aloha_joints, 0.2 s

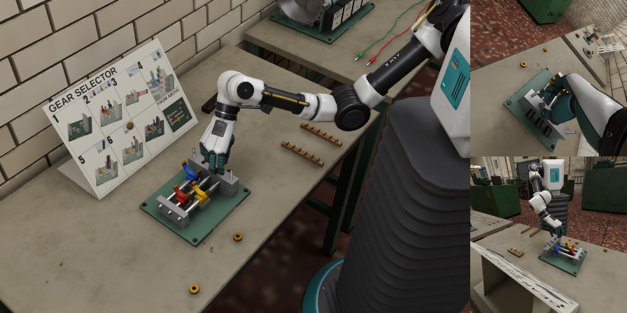R joints 34 -2 79 30 -92 -53, 566 -126 959, 1 0 -100, 50 87 0, 24, tips 15 28 125, 24 66 126, 6 66 125, -10 40 66, -21 39 59. Torso joints 458. Base. Camera 650 798 1954, -9 -69 -72, -99 12 1
[0.596, -0.029, 1.378, 0.517, -1.598, -0.930, 0.25, 0.015, 0.028, 0.125, 0.024, 0.066, 0.126, 0.006, 0.066, 0.125, -0.010, 0.040, 0.066, -0.021, 0.039, 0.059, 0.458, 0.000, 0.000, 0.000]

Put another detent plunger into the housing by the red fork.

[0.606, -0.025, 1.387, 0.526, -1.620, -0.916, 0.25, 0.015, 0.027, 0.125, 0.024, 0.066, 0.126, 0.006, 0.067, 0.125, -0.010, 0.040, 0.066, -0.021, 0.039, 0.059, 0.458, 0.000, 0.000, 0.000]
